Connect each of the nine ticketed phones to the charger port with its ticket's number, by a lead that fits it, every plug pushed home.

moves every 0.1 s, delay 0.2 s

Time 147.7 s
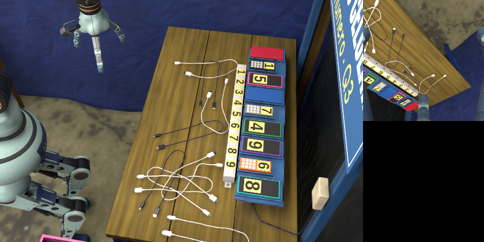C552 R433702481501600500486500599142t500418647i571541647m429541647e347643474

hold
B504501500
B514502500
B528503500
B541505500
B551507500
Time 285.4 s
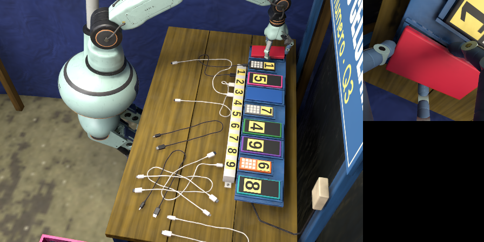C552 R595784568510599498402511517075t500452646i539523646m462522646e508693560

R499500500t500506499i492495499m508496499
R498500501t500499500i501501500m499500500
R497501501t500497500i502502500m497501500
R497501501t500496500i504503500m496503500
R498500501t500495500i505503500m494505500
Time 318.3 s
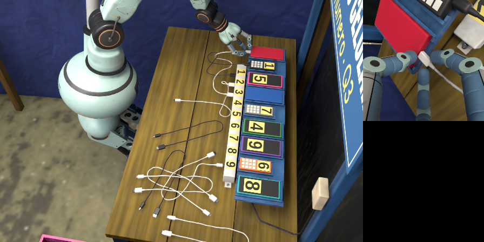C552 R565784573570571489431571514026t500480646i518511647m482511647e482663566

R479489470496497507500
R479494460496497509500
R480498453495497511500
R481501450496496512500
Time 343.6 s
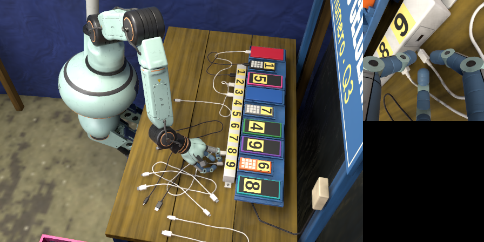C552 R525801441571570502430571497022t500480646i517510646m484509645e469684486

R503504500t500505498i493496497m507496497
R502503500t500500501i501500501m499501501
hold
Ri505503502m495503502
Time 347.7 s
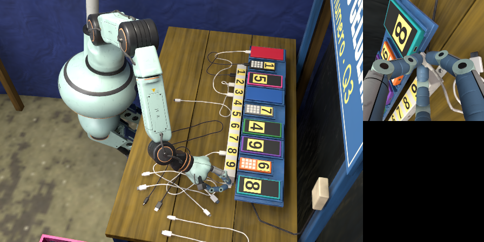C552 R530786411581557488445582516007t500490647i511505648m489505647e464689479

Ri479496489m521499490
R502500501500500501500
R505501502500501502500i478496489m522499490
R506501502i478495488
R505501502499501501500i477495488m522498489
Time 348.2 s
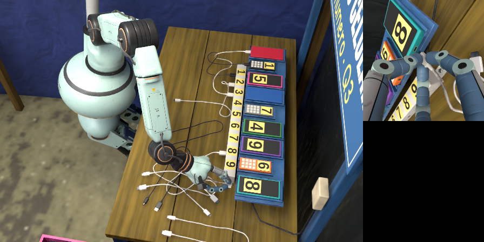C552 R531786412580558487444581516007t500490647i511505648m489505647e465689479

R503501501m523498489
Ri476495487
Rm524498488
Ri475495487
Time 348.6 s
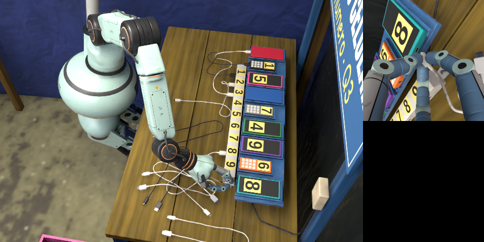C552 R532787412580559486443581516007t500490647i511505648m489505648e466689480

Ri475495486
R501498499499499501500m525498487
R502497498498498503500i474495485
R503498498m526498486
R503499499i473495485
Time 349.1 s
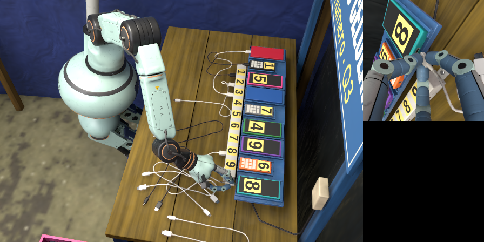C552 R532786412579560486442580514007t500490647i511505648m489505648e466689480

R504500500i473495484
R504500500m527498485
R503500500i472494484
Ri472494483
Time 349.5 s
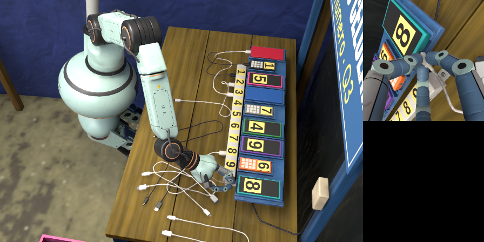C552 R534786411578560487441580514007t500490647i511505648m489506648e466689480

Rm528497484
Ri471494482
hold
R502501499m529497483
Ri470494481
R503500500
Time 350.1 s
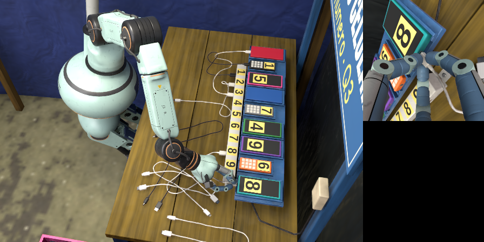C552 R534786411578560486441580514007t500490647i511505648m489505648e467689480

R504500500m530496482
R504501499i469494481
R504501499i469494480
Ri469493480m531496481
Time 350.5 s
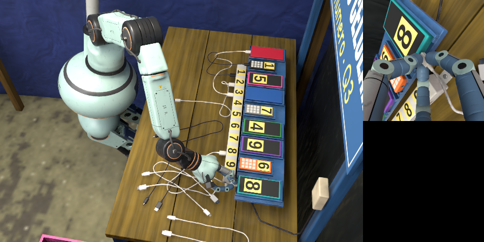C552 R535786411578561487441580514007t500490647i511506647m489506647e467690480

hold
Ri468493479
Rm532496480
Rm532495480
Ri467492478
Rm533495479
hold
Ri467492477
Ri466492477m534495478
Rm534494478
Rt500493500i472496479m528498480
R502500500t500491500i474497479m526500480
R500500501i475498480m525500481
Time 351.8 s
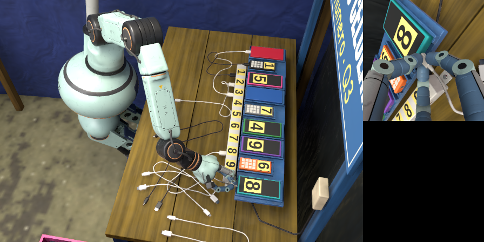C552 R535786411578561487441579514008t500489647i511506647m489506647e467690480

R498500501i476498482m524501483
R497499501i477498484m523501485
R496497501i478498486m522501486
R494495501t500496500i482501488m518502488
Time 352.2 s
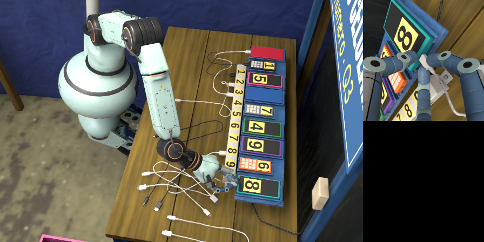C552 R535786411579560487441580514014t500481647i511507643m489508643e467689481

R490491502500503500500i483501490m516502490
R487488505502506501500i485500491m515502491
R485489508505511503500i486500493m514502493
R484491511507516504500i487500494m513501494
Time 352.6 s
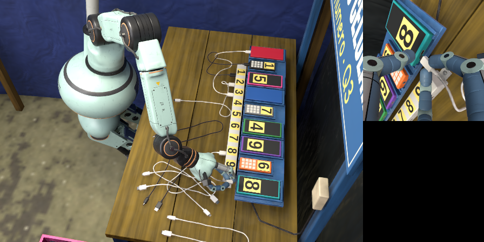C552 R530782413577562483441579519020t500478647i511511642m488512642e465684483

R484494516509520505500i488500495m513502496
R483497519510522506500i489500496m512502497
R484500520510523506500i490500497m511501497
R485501521510524506500i491500497m508498497
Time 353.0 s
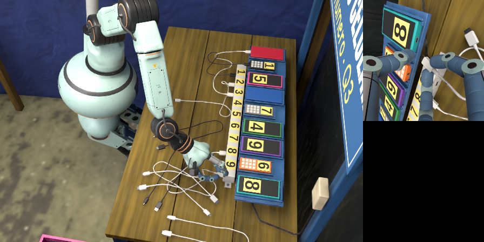C552 R524780419567568471445572543023t500477647i512513643m488515643e465673493

R486502520509524506500i492500498m507496498
R487503518507523506500i493499498m505496499
R489503517506521505500i495500498m505496499
R490503516505520504500i496500499m504497499
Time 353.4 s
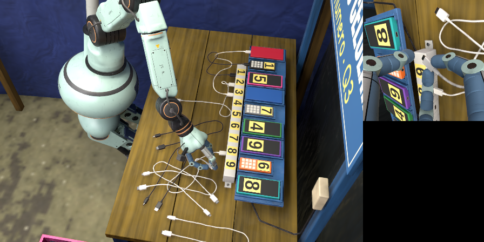C552 R517781427549577460461561569023t500477647i512514644m488514645e466666504

R491503515505519503500i497500499m504499499
R491503513504517503500i498500500m502499499
R492503513503517503500i499499500m501499500
R492503513503517503500i500499500m499499500
